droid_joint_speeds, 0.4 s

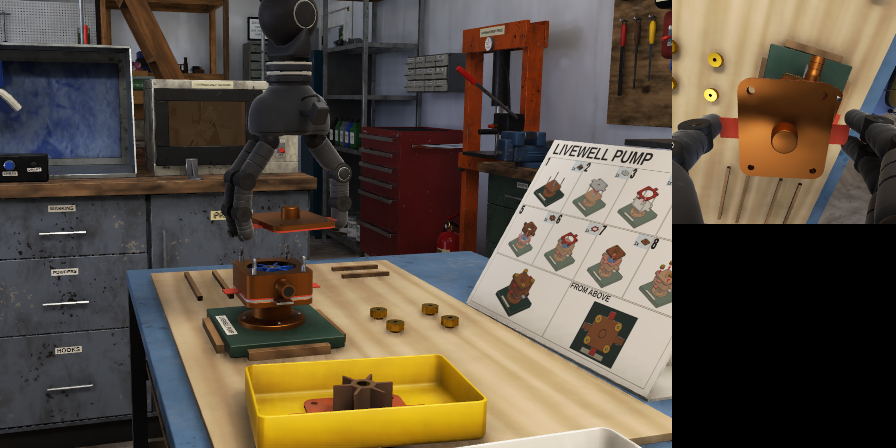R joints 118 20 -110 122 -68 16 10, 593 15 169, 2 0 -100, -100 -2 -2, 125, tips 0 -75 177, 15 72 179, -15 74 179. Torso joints 656. Base. Camera 152 -927 331, 47 87 -16, 88 -47 1

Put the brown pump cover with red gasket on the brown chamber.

[-0.08, -0.02, 0.02, 0.10, 0.01, -0.12, 0.54, 0.27, 0.000, 0.000, 0.000, 0.000, 0.000, 0.000, 0.000, 0.000, 0.000, 0.002, 0.000, 0.000, 0.000]
